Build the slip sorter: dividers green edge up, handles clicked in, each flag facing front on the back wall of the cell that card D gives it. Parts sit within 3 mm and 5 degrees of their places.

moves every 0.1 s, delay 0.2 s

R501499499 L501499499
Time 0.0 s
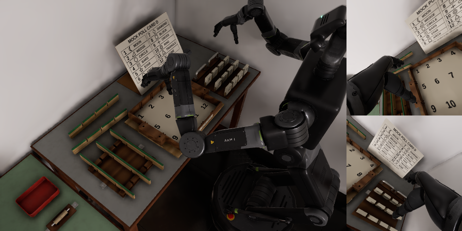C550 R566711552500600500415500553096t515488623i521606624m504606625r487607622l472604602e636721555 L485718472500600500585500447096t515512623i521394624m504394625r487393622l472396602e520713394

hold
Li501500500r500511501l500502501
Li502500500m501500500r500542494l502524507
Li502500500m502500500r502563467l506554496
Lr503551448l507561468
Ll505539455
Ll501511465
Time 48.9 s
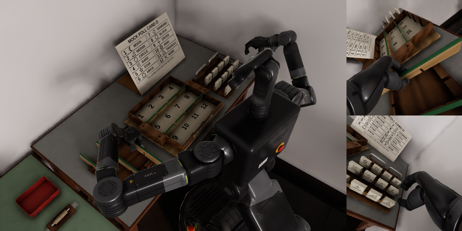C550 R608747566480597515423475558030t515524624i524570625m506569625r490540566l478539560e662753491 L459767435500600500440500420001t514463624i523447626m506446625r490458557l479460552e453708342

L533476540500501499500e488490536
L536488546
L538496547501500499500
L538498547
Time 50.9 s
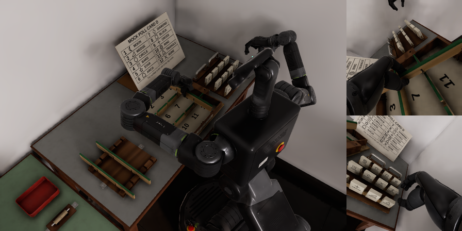C550 R608747566480597515423475559030t515524624i524570625m506569625r490540566l478539560e662753491 L517766508502600502440503420001t514463624i523447626m506446625r490458556l478459551e462706422

hold
hold
L499499499
hold
Lt503486496m500506498r499499499l500499500
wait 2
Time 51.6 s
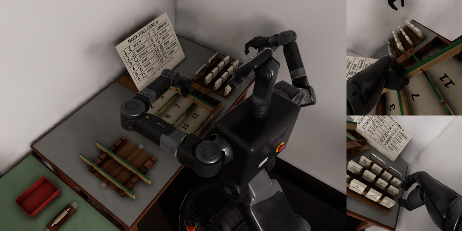C550 R608747566480597515423475559030t515524624i524570625m506569625r490540566l478539560e662753491 L517767508502600503440504420001t514463625i523447626m506446626r490457556l478459551e462706422

hold
hold
hold
L500498498
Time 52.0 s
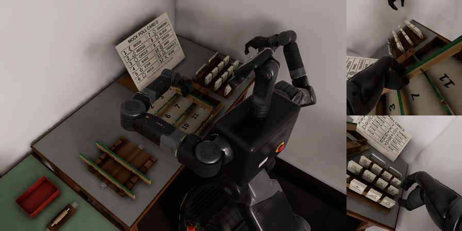C550 R608747566480597515423475559030t515524624i524570625m506569625r490540566l478539560e662753491 L517767508502600502440503420001t515463625i523447626m506446626r490457556l478458551e462706422

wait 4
L500498499501498500500
L500498499502497500500
L501499499502497500500
L501500498
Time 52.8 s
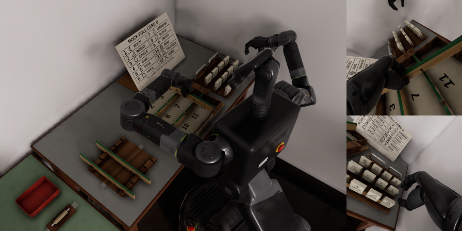C550 R608747566480597515423475559030t515524624i524570625m506569625r490540566l478539560e662753491 L517766508502600504442504419001t515463625i523447626m506446626r490457556l478458551e461706421

L500502499501499500500
L499504499
L499506499
L499505498
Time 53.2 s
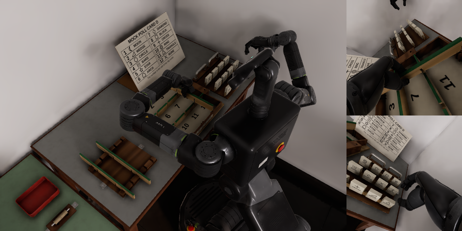C550 R608747566480597515423475559030t515524624i524570625m506569625r490540566l478539560e662753491 L517768508502600505443506418001t515463625i523447626m506446626r490457556l478458551e461706421

L499503498
L500502498
L501502500
L501502500
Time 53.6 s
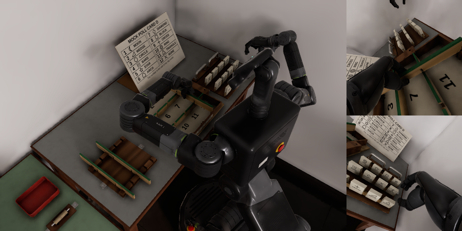C550 R608747566480597515423475559030t515524624i524570625m506569625r490540566l478539560e662753491 L517769508502600505443506418001t515463625i523447626m506446626r490457556l478458551e461707421

L500501499
L499501498
L499501498
hold
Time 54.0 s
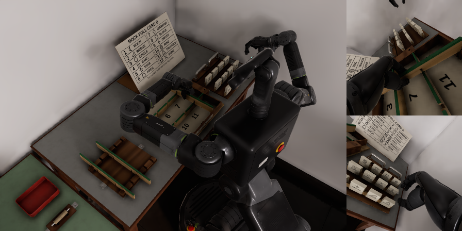C550 R608747566480597515423475559030t515524624i524570625m506569625r490540566l478539560e662753491 L517770508502600505443505418001t515463625i523447626m506446626r490457556l478458551e461708421

L500499499t503486495i499508497m499507496
L500499499
hold
hold
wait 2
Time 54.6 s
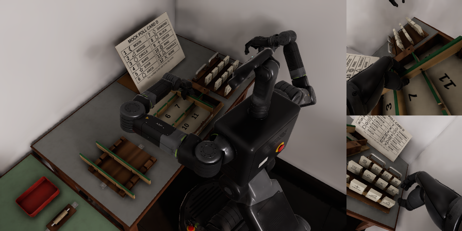C550 R608747566480597515423475559030t515524624i524570625m506569625r490540566l478539560e662753491 L517771508502600505443505418001t515463625i525447626m506446626r490457556l478458551e461708421

L498499499
hold
L499500500
L500500500
L500501499
hold
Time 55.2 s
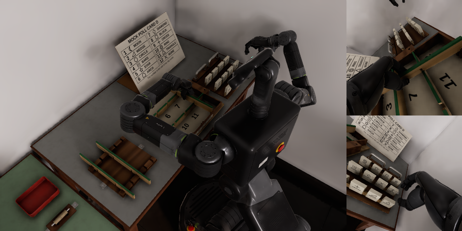C550 R608747566480597515423475559030t515524624i524570625m506569625r490540566l478539560e662753491 L517771508502600505443505418001t515463625i525447626m506446626r490457556l478458551e462708421

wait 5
L500499499
L500501499
L500502499
L500503498499500501500
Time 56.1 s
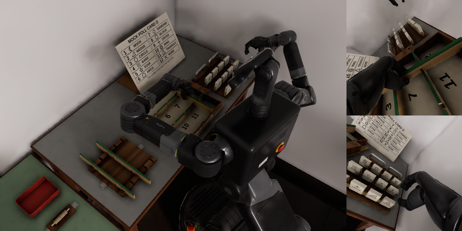C550 R608747566480597515423475559030t515524624i524570625m506569625r490540566l478539560e662753491 L517772508502600505443505418001t515463625i525447626m506446626r490457556l478458551e462709421

L500503498
L500504499
L500504499
L500504499
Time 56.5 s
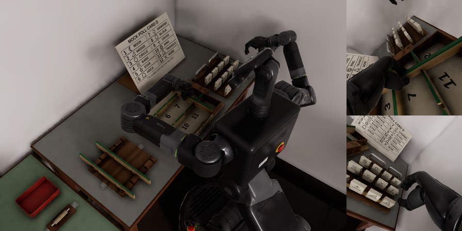C550 R608747566480597515423475559030t515524624i524570625m506569625r490540566l478539560e662753491 L517774508501600504443504418001t515463625i525447626m506446626r490457556l478458551e462709422

L500504499
L500505499e501500501
L500505499e501500501
L499504499e501501501
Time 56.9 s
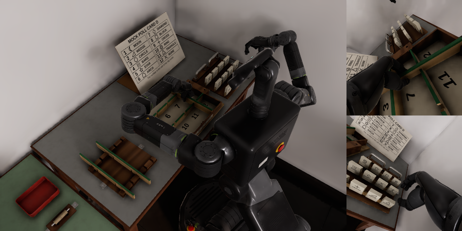C550 R608747566480597515423475559030t515524624i524570625m506569625r490540566l478539560e662753491 L517776508501600504443504418001t515463625i525447626m506446626r490457556l478458551e462710422

L499504499e501503500
L500504499e501502500
L500504499
L500505498t502486495m500506497
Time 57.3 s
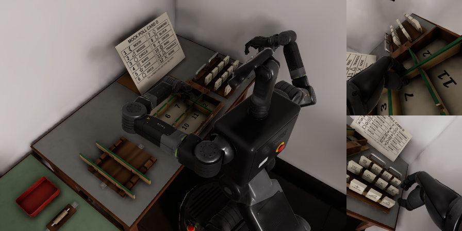C550 R608747566480597515423475559030t515524624i524570625m506569625r490540566l478539560e662753491 L517778508501600504443504418001t515463625i525447626m506446626r490457556l478458551e463711422

L500503499
hold
L500501499
hold
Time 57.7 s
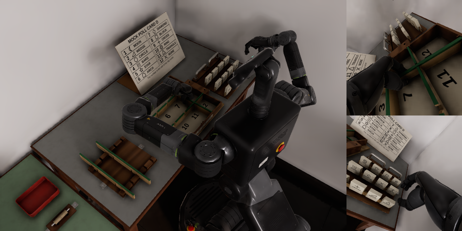C550 R608747566480597515423475559030t515524624i524570625m506569625r490540566l478539560e662753491 L517779508502600504443504418001t515463625i525447626m506446626r490457556l478458551e463712422

hold
L500499499
hold
hold
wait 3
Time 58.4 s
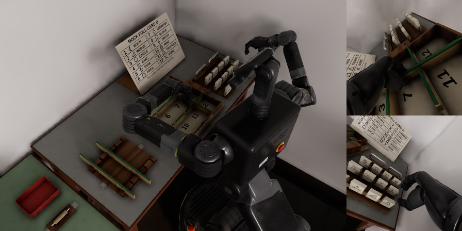C550 R608747566480597515423475559030t515524624i524570625m506569625r490540566l478539560e662753491 L517779508501600504443504418001t515463624i525447626m506446626r490457556l478458551e463712422

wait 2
Lt502490497i498506498m500504499
Lt501497499i499502499m500501499
Lt500501500i500499500m500499500
Lt500501500i500499500m500499500
Lt500502500i500498500m500498500
Lt500502500i500497500m500497500
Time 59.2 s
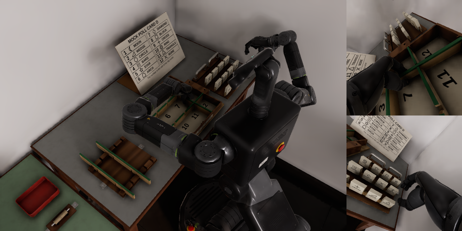C550 R608747566480597515423475559030t515524624i524570625m506569625r490540566l478539560e662753491 L517779508501600504443504418005t515465625i525446626m507445626r490457556l478458551e463712422

Lt500506500i500491500m500493500r500501502l500500501
Lt500504500i500492500m500494500r500502504l501502503
Lt500501500i499495500r501503505l501503504
Lr500501506l500501504
L499496499t500501500i499499500m500498500r500500503l500500503
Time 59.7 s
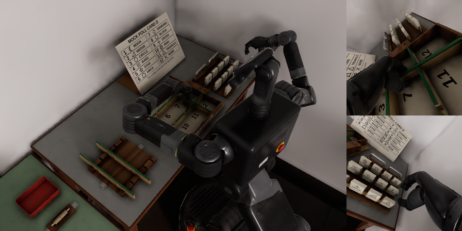C550 R608747566480597515423475559030t515524624i524570625m506569625r490540566l478539560e662753491 L517779508501600504443504418017t515470625i524438626m507438626r490459558l478460553e463712422

L499487499i500498499m500497499r500500502l501500502
L499475498r500500502l501500502
L500460497t500501500
L497449495t500502499i500498500m500498500r500500502l500500502e495472494
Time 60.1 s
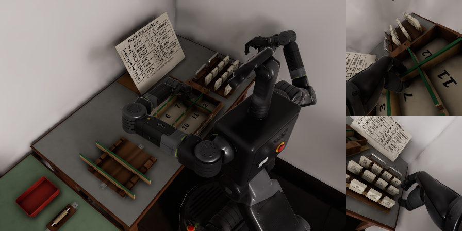C550 R608747566480597515423475559030t515524624i524570625m506569625r490540566l478539560e662753491 L517775508502600504443504418020t515470625i524436625m507436625r490460563l479461557e462710422

L492445489i500498500r500500502e491470486
L484450480t500502500e487473478
L476462469e482481467
L470474462e480489460
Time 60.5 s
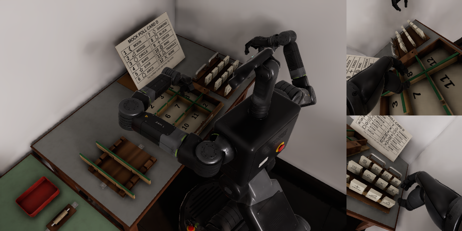C550 R608747566480597515423475559030t515524624i524570625m506569625r490540566l478539560e662753491 L515757506501600505443504418023t515472624i524434625m507434625r490460565l478461559e459699416

L465486456499501500500e479497453
L464495454e481501450
L463499453
L464500454499501500500
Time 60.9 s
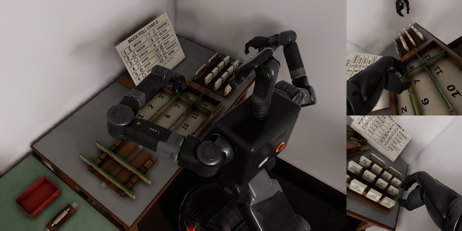C550 R608747566480597515423475558030t515524624i524570625m506569625r490540566l478539560e662753491 L501748488501600504443504418024t515473624i524434625m507434625r490460566l478461559e450696398

L463500453
L464500454498501500500
L464500454e498505447
L463500454e502502449
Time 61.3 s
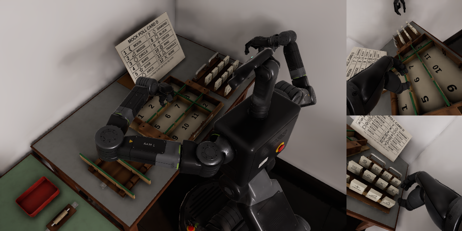C550 R608747566480597515423475559030t515524624i524570625m506569625r490540566l478539560e662753491 L489748472501600504442504419024t515473624i524434625m507434625r490460566l478461559e447700376

L463500454
L463500454499501501500
L463500454
L463500454
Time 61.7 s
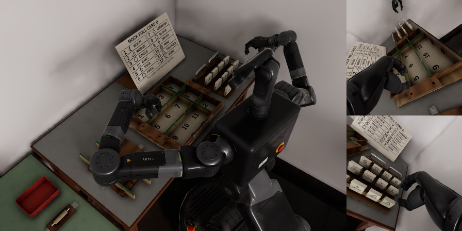C550 R608747566480597515423475559030t515524624i524570625m506569625r490540566l478539560e662753491 L473748452501600503441503419024t515473624i524434625m507434625r490460566l478461559e448702356

L464500455498501500500
L463501455
L463503455
L465508456
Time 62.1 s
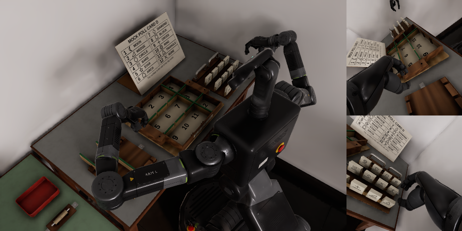C550 R608747566480597515423475558030t515524624i524570625m506569625r490540566l478539560e662753491 L460748435500600502440502420024t515473624i524434625m507434625r490460566l478461559e454704339

L469516461
L475525470
L483533480
L490534488499501501500
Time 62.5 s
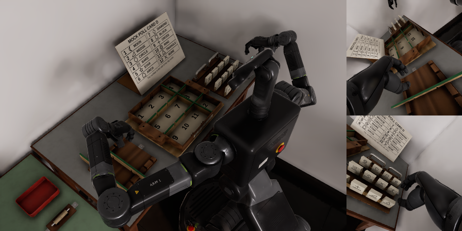C550 R608747566480597515423475558030t515524624i524570625m506569625r490540566l478539560e662753491 L446755417501600501440501420024t515473624i524434625m507434625r490460566l478461559e459705330

L495529494
L498520498
L500511500
hold
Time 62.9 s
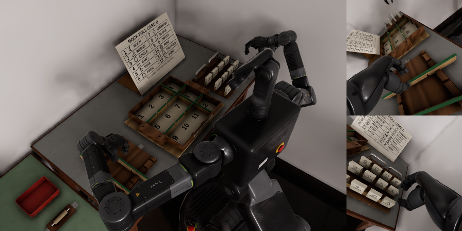C550 R608747566480597515423475559030t515524624i524570625m506569625r490540566l478539560e662753491 L443766414500600500439500420024t515473624i524434625m507434625r490460566l478461559e460707329

hold
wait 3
L499500501
L499500502
hold
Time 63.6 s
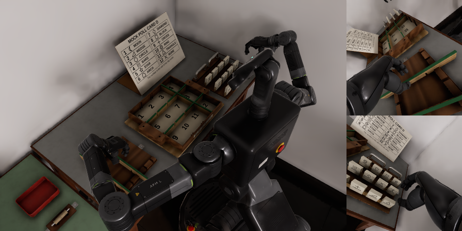C550 R608747566480597515423475558030t515524624i524570625m506569625r490540566l478539560e662753491 L444767414500600500439500420024t515473624i524434625m507434625r490460566l478461559e459707329

hold
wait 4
L500508500499500499500t500499500i500501500m500501500
L500517501
L500526501
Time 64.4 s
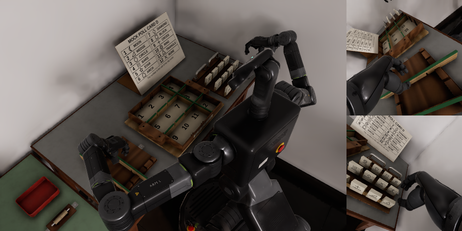C550 R608747566480597515423475558030t515524624i524570625m506569625r490540566l478539560e662753491 L443768415500600500439500420024t515473624i524434625m507434625r490460566l478461559e459707330

L500528501e496501506
L500525500
L499517500
L500510499
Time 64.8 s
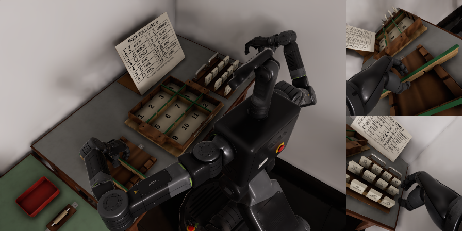C550 R608747566480597515423475558030t515524624i524570625m506569625r490540566l478539560e662753491 L443778415501600499439500420022t515472624i524435625m507434625r490460566l478461559e458708332

L500503500
hold
Lt500497500i500502500m500502500
Lt500495500i500504500m500504500
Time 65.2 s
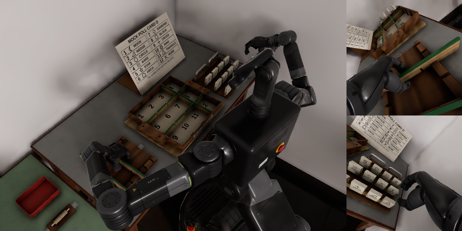C550 R608747566480597515423475559030t515524624i524570625m506569625r490540566l478539560e662753491 L444781415501600499439500420022t515472624i524435625m507435625r490460566l478461559e457708333

Lt500495500i500504500m500504500
Lt500495500i500504500m500505500
Lt500495500i500504500m500505500
Lt500495500i500504500m500505500
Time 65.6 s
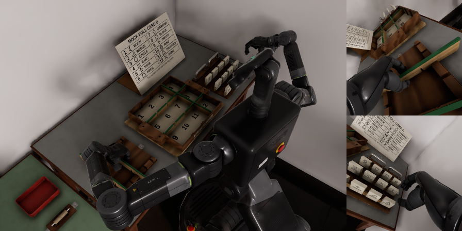C550 R608747566480597515423475559030t515524624i524570625m506569625r490540566l478539560e662753491 L444781415501600500439500420013t515467625i524439625m507439625r490460566l478461559e457708333

Lt500495500i500505500m500505500
Lt500500499i500505500m500505500
Lt500500499i500505500m500505500
Lt500497500i500501500m500501500
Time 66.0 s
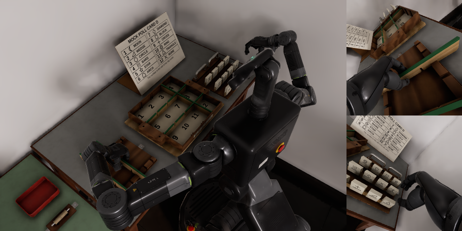C550 R608747566480597515423475559030t515524624i524570625m506569625r490540566l478539560e662753491 L443781415501600500439500420004t515464625i524445626m507445626r490460566l478461559e457708333

Lt501491498i499501499m499501499r500500499
Lt502485496i499502499m499503498r500500497l501500498
Lt502484495i499505498m499506497
Lt501486495r500500497l501500497
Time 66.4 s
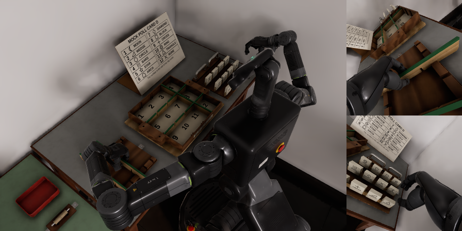C550 R608747566480597515423475558030t515524624i524570625m506569625r490540566l478539560e662753491 L443781415501600499439500420002t515462625i524445626m506445626r490460564l479461558e457708333

Li499506497r500500497
Ll501500498
Lm500507497r500500497l500500498
Li498506498l500500498
L500493500
L500483500r500499497l500499498
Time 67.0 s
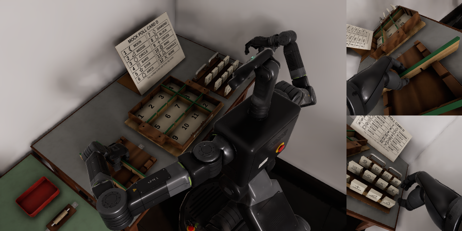C550 R608747566480597515423475558030t515524624i524570625m506569625r490540566l478539560e662753491 L443781415501600500439500420001t515462624i524445625m506445625r490460560l479461555e457708333

L501469503
L505456507
L511453515m499507496r500499499l500499499
L520458524
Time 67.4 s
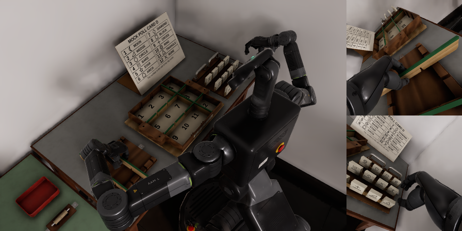C550 R608747566480597515423475559030t515524624i524570625m506569625r490540566l478539560e662753491 L444770416501600500439500420001t515462624i523445625m507445626r490459557l479460552e458707331

L527469534
L532482540r499499499l500499499e487495524
L534492544501500499500e486494528
L535497545e486496532
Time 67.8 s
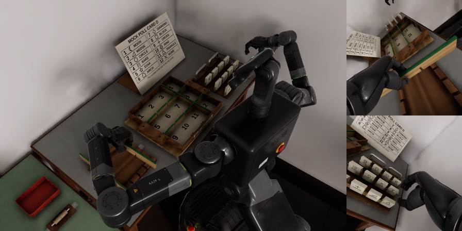C550 R608747566480597515423475559030t515524624i524570625m506569625r490540566l478539560e662753491 L454758428501600499439500420001t515462624i523445625m506446625r490458556l478459551e455705337

L536499544
L536500543
L536499544
L536499545502500499500e491496546
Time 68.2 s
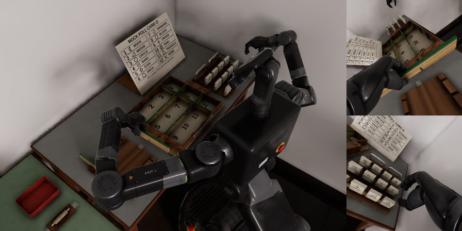C550 R608747566480597515423475559030t515524624i524570625m506569625r490540566l478539560e662753491 L468757445501600500439500420001t515462624i523445625m506446625r490458556l478458551e450704351

L536499544
L535499543
L536499544
L535499544e503495554
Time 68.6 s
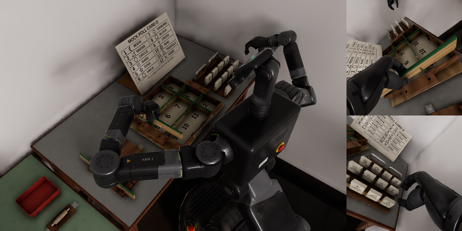C550 R608747566480597515423475559030t515524624i524570625m506569625r490540566l478539560e662753491 L482757463502600501439502420001t515462624i523445625m506446625r490458556l478458551e446703370

L535500543502499500500e506494551
L535503543e509496550
L532509538e511502546
L525516531e511506538
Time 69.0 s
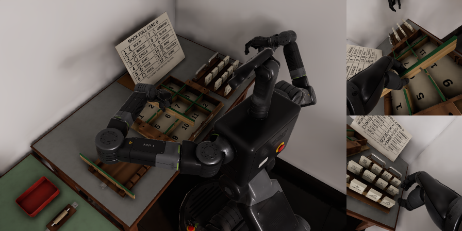C550 R608747566480597515423475559030t515524624i524570625m506569625r490540566l478539560e662753491 L496758481502600502440503420001t515462624i523445625m506446625r490458556l478458551e448701391

L515519519e508509525
L507519509e504509512
L502513502t500487496i499506498r500499500e502507505
Le501503502
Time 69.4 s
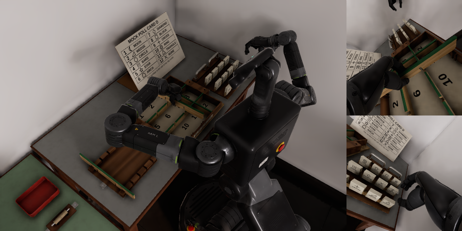C550 R608748566480597515423475559030t515524624i524570625m506569625r490540566l478539560e662753491 L504764491502600502440503420001t515462624i523445625m506446625r490458556l478458551e452704403

hold
L500499499
hold
hold
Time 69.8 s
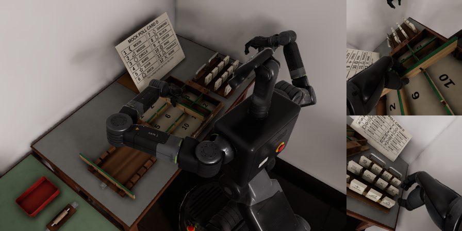C550 R608747566480597515423475559030t515524624i524570625m506569625r490540566l478539560e662753491 L504767491502600502440503420001t514462625i523445625m506446625r490457556l478458551e452705403

hold
L499499498
hold
L500498498
L500498498
hold
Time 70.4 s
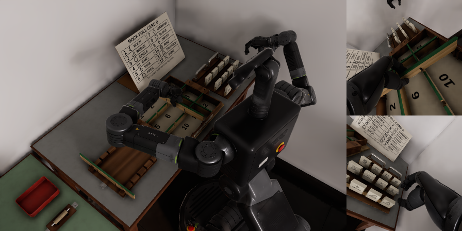C550 R608747566480597515423475559030t515524624i524570625m506569625r490540566l478539560e662753491 L504767491502600503440503420001t514462625i523445625m506446625r490457556l478458551e452705403

hold
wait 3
L500499499500501499500
L500499500499503499500
L499500500498503499500
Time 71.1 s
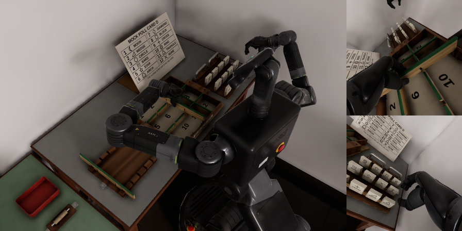C550 R608747566480597515423475559030t515524624i524570625m506569625r490540566l478539560e662753491 L504766491502600502439503420001t514462625i523445625m506446625r490457556l478458551e452705403

L500502500
L500505499
L500506499
L499505498
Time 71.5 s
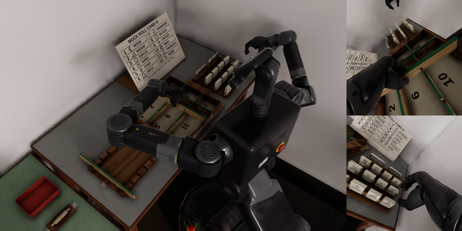C550 R608747566480597515423475559030t515524624i524570625m506569625r490540566l478539560e662753491 L504768491503600501438502422001t514462625i523445625m506446625r490457556l478458551e452707404

L499503498
L500502498
L501502500
L501502500
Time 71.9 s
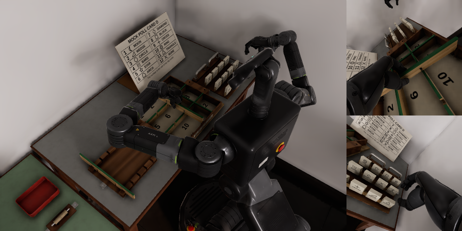C550 R608747566480597515423475559030t515524624i524570625m506569625r490540566l478539560e662753491 L504770491503600501438502422001t514461625i523445625m506445625r490457556l478458551e452708404

L499501499
L499501498
hold
L500501499
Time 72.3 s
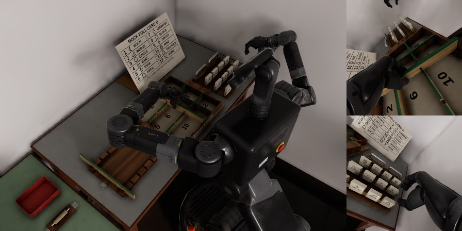C550 R608747566480597515423475559030t515524624i524570625m506569625r490540566l478539560e662753491 L504771491503600501438502422001t514462625i523445625m506445625r490457556l478458551e452708404

hold
hold
hold
L500498499
